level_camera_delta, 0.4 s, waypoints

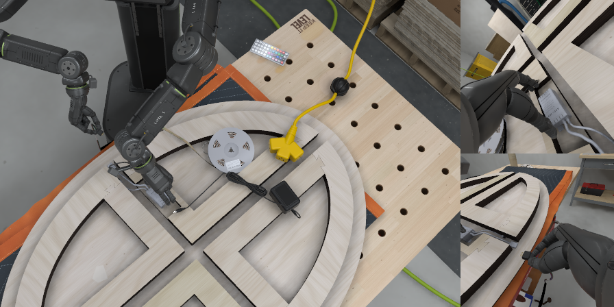R -299 1547 713, 60 75 -28, -61 21 -76, 0, tips 13 31 104, 14 48 105, 5 38 53, -9 36 47, -18 35 43. L -105 1561 530, 5 100 6, -73 0 69, 79, tips 12 7 104, 20 -84 106, 5 -84 105, -9 -34 56, -18 -33 50. Camera 1643, 6 92 38, 100 -6 0

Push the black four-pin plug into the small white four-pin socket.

R501500500499499500501t503516494i502484493m500500500r500500500l501499501 L501525499500501501493t500493502i500504500m500505500l500500499
